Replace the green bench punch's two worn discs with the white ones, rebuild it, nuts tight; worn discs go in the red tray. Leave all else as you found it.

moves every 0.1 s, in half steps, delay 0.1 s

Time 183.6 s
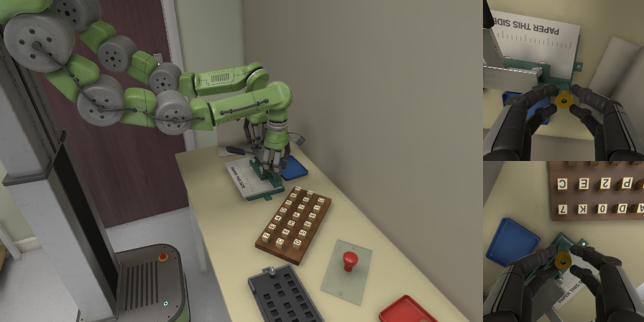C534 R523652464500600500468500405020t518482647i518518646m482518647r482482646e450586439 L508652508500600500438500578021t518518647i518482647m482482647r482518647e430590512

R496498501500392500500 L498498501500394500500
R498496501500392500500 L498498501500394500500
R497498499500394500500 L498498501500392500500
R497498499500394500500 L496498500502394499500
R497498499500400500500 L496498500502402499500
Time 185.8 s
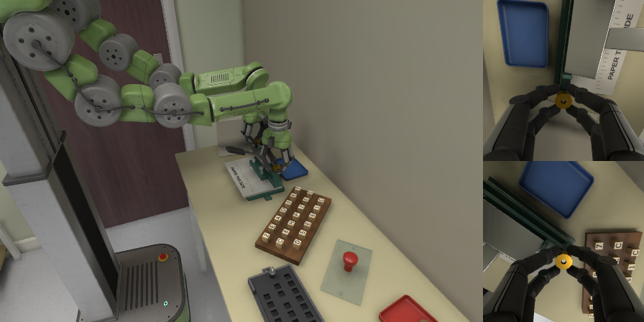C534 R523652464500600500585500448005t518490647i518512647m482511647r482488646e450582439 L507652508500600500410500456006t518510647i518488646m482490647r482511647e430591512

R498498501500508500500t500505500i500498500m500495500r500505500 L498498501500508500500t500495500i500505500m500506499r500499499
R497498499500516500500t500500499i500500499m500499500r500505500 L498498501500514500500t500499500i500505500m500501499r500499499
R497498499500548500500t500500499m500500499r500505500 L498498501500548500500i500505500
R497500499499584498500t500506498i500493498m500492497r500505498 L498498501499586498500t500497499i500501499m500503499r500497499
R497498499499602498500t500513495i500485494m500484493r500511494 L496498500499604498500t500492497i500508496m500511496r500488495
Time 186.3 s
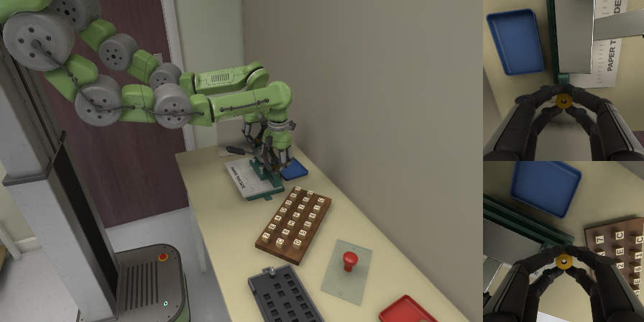C534 R523652464499600500569500428004t518490647i518511646m482509647r482494647e450582439 L508652508500600500402500481000t518508647i518493647m482492646r482510647e430590512

R496498501500606500500t500517492i500478489m500477488r500519488 L496498500500606500500t500486494i500516491m500519491r500481491
R496498501500608500500t500516492i500479489m500478488r500520489 L496498500500606500500t500485492i500522488m500522488r500477488
R497496499500608500500r500517490 L498496501500608500500
R496494500499608498500 L496496501500608500500t500486492m500521488
R496496500499606498500 L496496501500608500500
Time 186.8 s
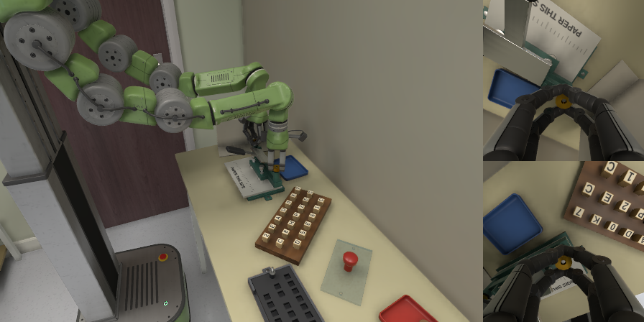C534 R523652464500600500468500405000t519497645i518504644m482503645r482497644e450586439 L507652507500600500437500578000t519502645i518495645m482496645r482507646e430590512

R496496501500606500500 L496496501500608500500
R496496501500608500500 L498496501500606500500
R497496499500608500500 L498496501500606500500
R497496499500606500500 L498496501499608498500
R497496499500606500500 L498496501499608498500
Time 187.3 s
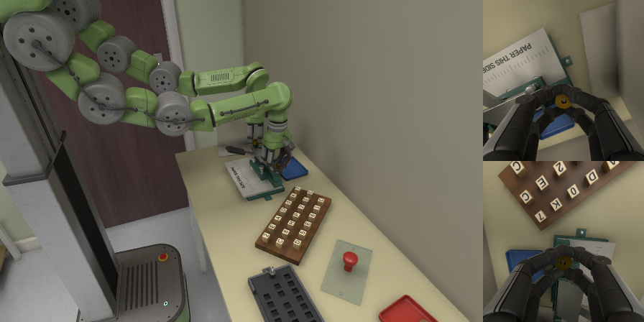C534 R523652464500600500404500473000t519497645i518504644m482503645r482497644e450588439 L507652507500600500530500595000t519502645i518495645m482496645r482507646e430589512

R496496500499606498500 L498496501500608500500
R496496500500606500500 L498496501502608499500
R497496499500606500500 L498496501500606500500
R497496499500608500500 L498496501500606500500
R496496500500608500500m500481490 L498496501499608498500
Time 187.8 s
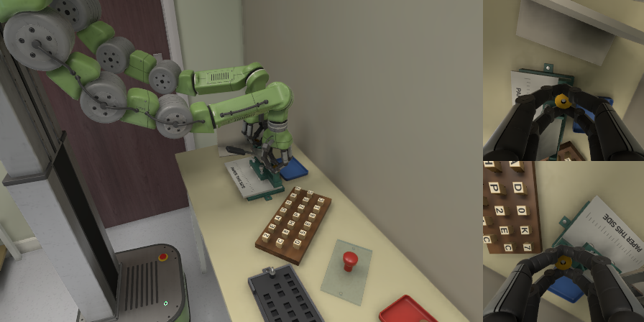C534 R523652464500600500424500565000t519497645i518504644m482503645r482497644e450590439 L507652508499600500596501528000t519502645i518494646m482496645r482507646e430587512

R496496500500608500500 L498496501499608498500
R496496500500608500500 L498496501500608500500
R496496500500606500500m500481489 L497496499500608500500
R496496500500606500500t499514493 L497496499499608498500
R496496500500606500500 L497496499499606498500
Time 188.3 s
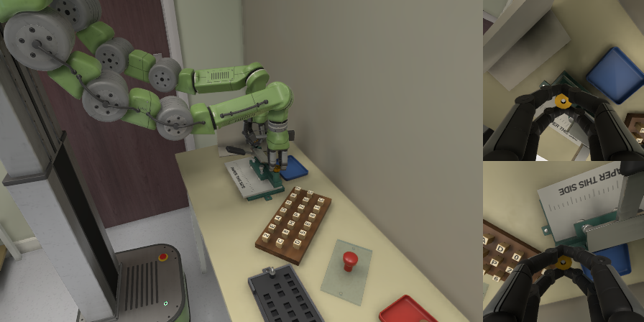C534 R524652464500600500502500600000t519497645i518504644m482503645r482497644e450591439 L507652508499600500582501443000t519502644i518493646m482496645r482507646e430586512

R496496500500608500500 L498496501500606500500t499489494
R496496500500608500500i500482490r500518490 L497496499500608500500
R496496500500606500500 L497496499499608498500
R496496500500606500500 L497496499499608498500
R496496500500608500500 L497496499500608500500
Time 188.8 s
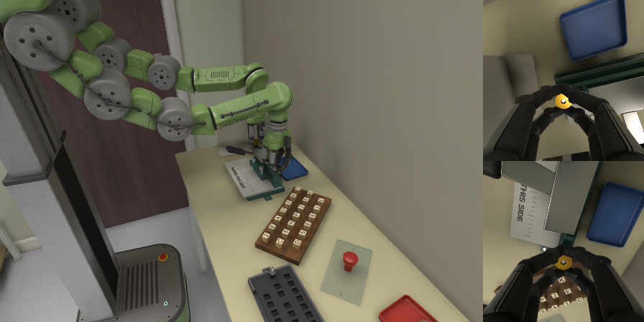C534 R524652464500600500589500545000t519498646i518504644m482503645r482497644e450592439 L507652508500600500488500401000t519501644i518494646m482496645r482507646e430584512

R496496500502608499500 L497496499500606500500
R496496500501600497500m500480488 L497496499500600500500
R496496500499562498500 L497496499500564500500
R496496501500524500500
hold
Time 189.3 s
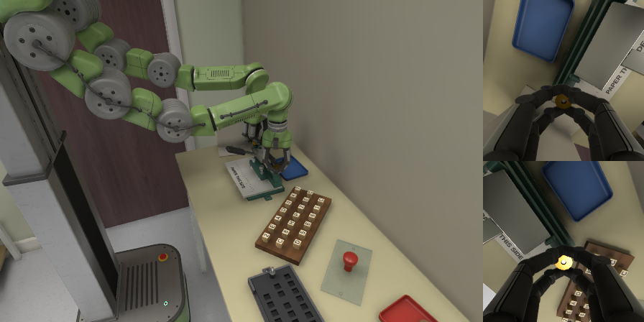C534 R523653464500600500598500479000t519498646i518504644m482503645r482497644e450593439 L507652508500600500428500430000t519501644i518494646m482496645r482507646e430582512

Ri500481490
R496496500500498500500i500482491m500480489 Lm500520489
Rt499506495i500489494m500488493r500510494 Lt499496497i500513493m500512493r500486493
R496496501500498500500t499494500i500503500m500503499r500496500 Lt499508500i500499498m500498498r500500498
R496496501500496500500t499485501i500513501m500513501r500486502 L497496499499496498500t500516502i500489501m500487501r500510500
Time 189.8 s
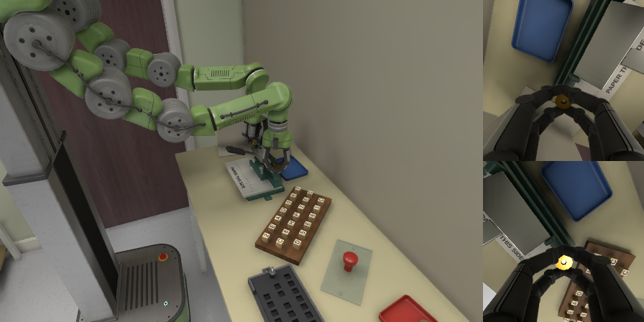C534 R523653464500600500598500479000t519498645i518504645m482503645r482497644e450593439 L507652508500600500428500430000t519502644i518495645m482496645r482507646e430582512

R496496500500494500500t499484502i500515502m500516502r500484503 L496496500499494498500t500516503i500486502m500487502r500511501
R496496500500492500500t500487501i500515502m500517502r500484502 L496496500500492500500t500512502i500487502m500486502r500511501
R497498499500482500500t500496500i500506501m500508501r500494501 L496498501500482500500t500504501i500494501m500490501r500505501
R500498500500448500500i500501500m500502500r500499500 L498500501500448500500i500499500m500497500
R498500501500414500500m500498500 L498500501500414500500t500499500m500501500
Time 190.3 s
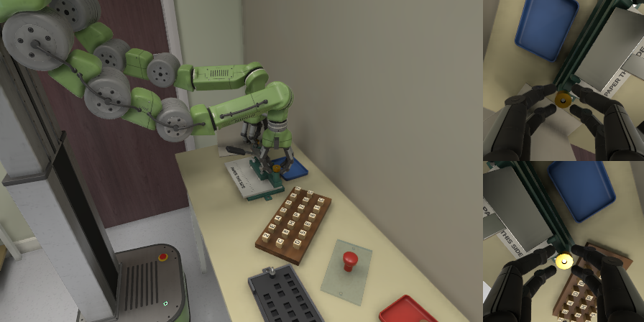C534 R523652464500600500600500499022t518481646i518519646m482520647r482481647e450592439 L507652508500600500443500418022t518519647i518481647m482480647r482519647e430582512

R496498501500398500500 L498498501500398500500r500499500
R497496499500394500500i500499500r500501500 L496498500500394500500
R497498499500394500500 L496498500500392500500
R497498499500394500500 L496498500500392500500
R496498500500394500500 L498498501500394500500
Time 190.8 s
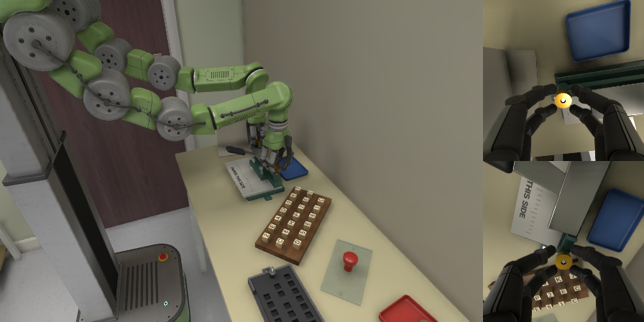C534 R523652464500600500558500582021t518481646i518518646m482518646r482482646e450592439 L507652507500600500536500407020t519518647i518482646m482482647r482518647e430585512

R496498501500392500500 L498498501500394500500
R496500501500392500500 L496498501500394500500
R498498501500394500500 L496500501500394500500
R497498499500394500500 L498500501502392499500
R497496499500394500500 L497498499502392499500r500501500
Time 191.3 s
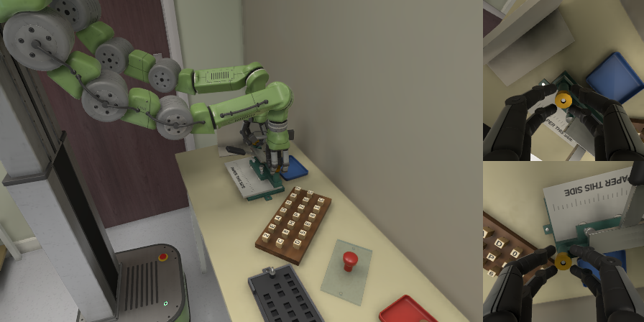C534 R523652464500600500464500593020t518481646i518518646m482518646r482482646e450591439 L507652508500600500598500478020t519518647i518482646m482482647r482517646e430587512

R497498499500394500500 L497496499500394500500
R498498501500392500500 L496498501500394500500
R496498501500392500500 L498498501500394500500
R496498501500394500500 L498498501500392500500
R496498500500394500500 L496498501500392500500
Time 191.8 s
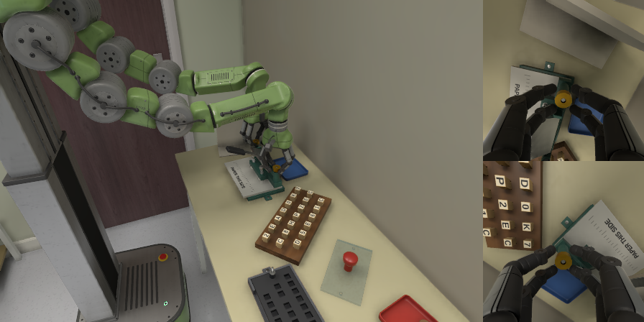C534 R523652464500600500405500531020t518481646i518518646m482517646r482482646e450589439 L508652507500600500579500561020t519518647i518482646m482482647r482518646e430588512

R497498499500392500500 L496498501500392500500
R498498501500392500500 L496498500500394500500
R497498499500394500500 L497498499500394500500
R497498499502394499500 L498500501500394500500
R497498499502394499500 L498498501500394500500
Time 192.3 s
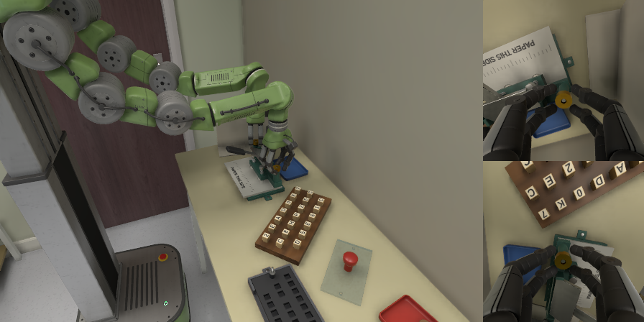C534 R523652464500600500428500431020t518481646i518518646m482518646r482482646e450587439 L507652508500600500483500598020t519518647i518482646m482482647r482518646e430590512

R496498501500392500500 L498498501500392500500
R496496501499394498500 L497498499500394500500
R496498501500394500500 L496498500500394500500
R497498499500392500500 L496498501500394500500
R498498501500392500500 L496498501502392499500i500499501
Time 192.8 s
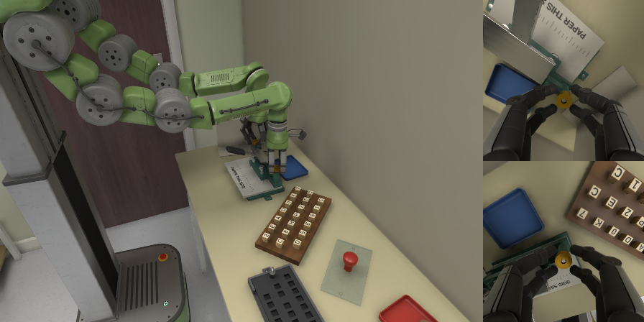C534 R523652464500600500508500400020t518481646i518518646m482518646r482482646e450586439 L507652507499600500413500549019t519518647i518483646m482482647r482518646e430590512

R496500500500394500500 L498498501502392499500
R498496501500394500500 L497498499500392500500
R497498499500400500500 L498498501499400498500
R497498499500436500500 L496498501499438498500
L496498501500478500500
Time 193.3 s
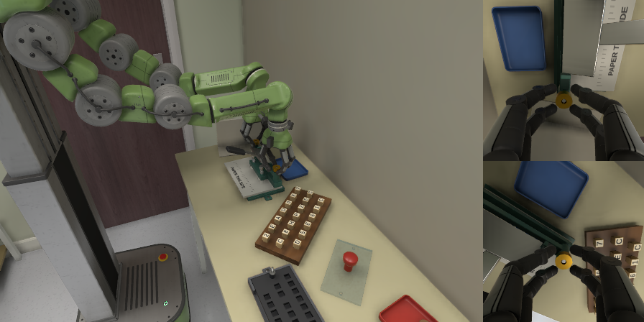C534 R523652464500600500585500447020t518482646i518518646m482518646r482482646e450583439 L508652507500600500409500459020t519518647i518482647m482482647r482518646e430591512

hold
L498498501500500500500
hold
Rt500501500i500498500m500498500r500502500 Lt500497500i500504500m500503500r500498500
Rt500504500i500496500m500495500r500504500 L496498500t500495500i500506500m500505500r500495500
R496498501r500504500 L496498500500502500500t500495500i500506500m500505500
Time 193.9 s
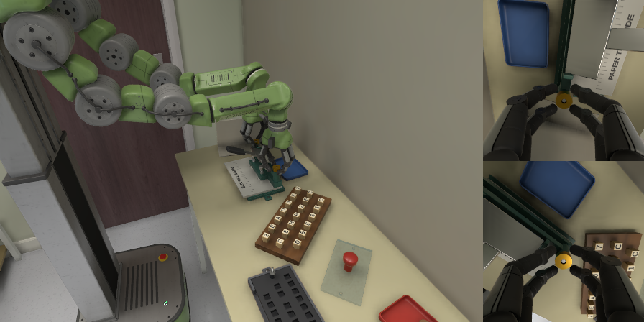C534 R523652464500600500587500450017t518483646i518516646m482516646r482484646e450583439 L508652508500600500411500455015t519516647i518485647m482484647r482517646e430591512

Rt500504500i500496500m500495500r500505500 Lt500495500i500506500m500505500r500495500
R496498500500502500500t500504500i500496500m500495500r500505500 L498498501500502500500t500495500i500506500m500505500r500495500
R497498499500504500500i500496500m500495500r500505500 L496498501500504500500t500495500i500506499m500505500r500495500
R497498499500506500500t500504500i500496500m500495500r500505500 L496498501500506500500t500495500i500506499m500505500r500495500
R498498501500508500500t500504500i500495500m500495500r500505500 L498498501500506500500t500495500m500506500r500495500
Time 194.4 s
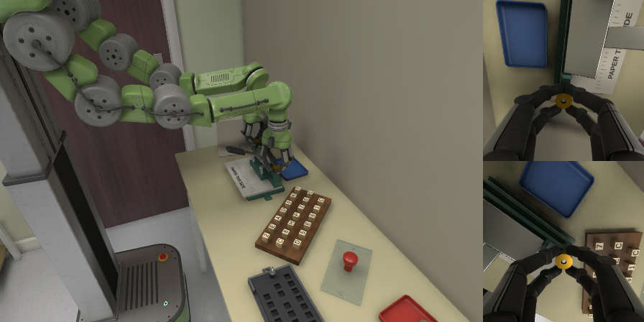C534 R523652464500600500585500448006t518489646i518511647m482509647r482491647e450583439 L507652508500600500409500458001t519508647i518492647m482491647r482510647e430591512

R496498501500516500500t500504501i500501500m500495500r500505500 L498498501500516500500t500497499i500505498m500505498r500495498
R496498501500550500500t500501499i500496498m500496498r500504498 L496500501500550500500t500492496i500512494m500512494r500487494
R498500501500584500500t500507496i500488494m500487493r500511494 L496500501499586498500t500489494i500517491m500516491r500483491
R498500501500602500500t500512493i500480490m500481489r500518490 L497498499499602498500t500490494i500517491m500516491
R497496499499606498500t500514493i500479489m500478487r500520488 L497496499500606500500t500487494i500520490m500518491r500482491
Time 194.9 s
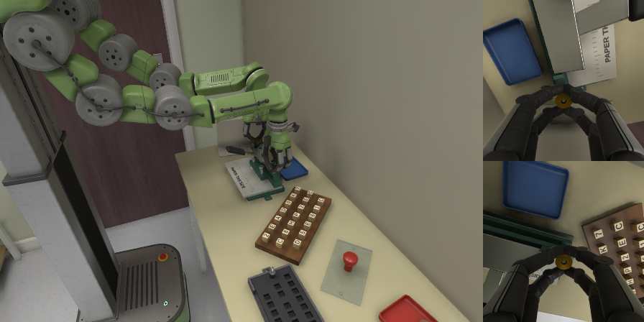C534 R523653464499600500546500411000t519493645i518506644m482506646r482495645e450584439 L508652508500600500401500511000t519505646i518494646m482497645r482504644e430591512

R496496500499608498500m500478488r500520489 L496496500500606500500t499486493i500522489m500517491r500483491
R496496501499608498500 L496496500500608500500i500523488m500517491r500482491
R496494501502608499500i500485492m500481490 L496496500500608500500t499488493m500517490r500482490
R496494501502606499500 L496496501500608500500
R496494501500606500500 L496496501500606500500
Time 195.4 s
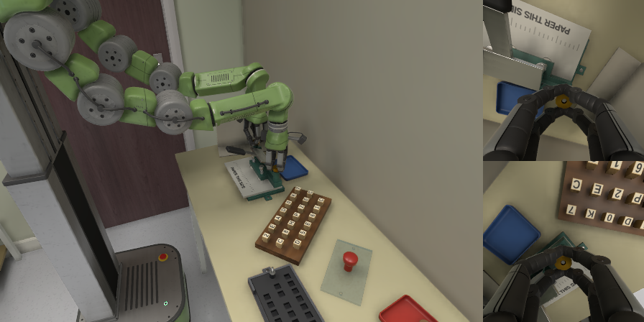C534 R523653464500600501452500413000t519496644i518502643m482503645r482497644e450587439 L507653507500600500454500589000t519503645i518497645m482498644r482504645e430590512

R496494501497608499500 L496496501500606500500
R496494501499608498500r500518490 L496496501500606500500
R498494501500606500500 L496496501499608498500
R498496501500606500500 L498496501499608498500
R498496501500608500500t499510495m500480489 L498496501500608500500r500481490
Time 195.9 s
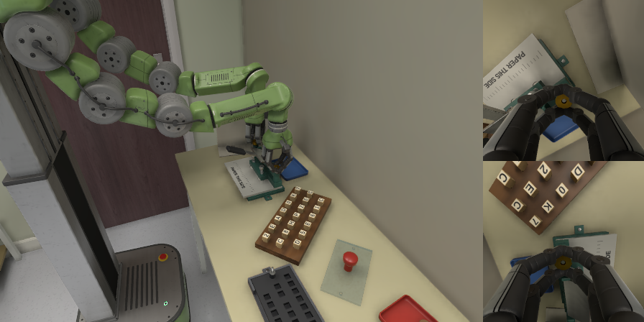C534 R523653464500600500400500492000t519496644i518502644m482504645r482498644e450589439 L507653507500600500549500587000t519502645i518497645m482498644r482504645e430589512

R496494500500608500500i500485491 L498496501500608500500
R497496499500606500500 L498496501500606500500
R497496499500606500500 L498496501499606498500
R496496500500608500500r500518490 L498496501499608498500
R497496499498608501500 L498496501499608498500
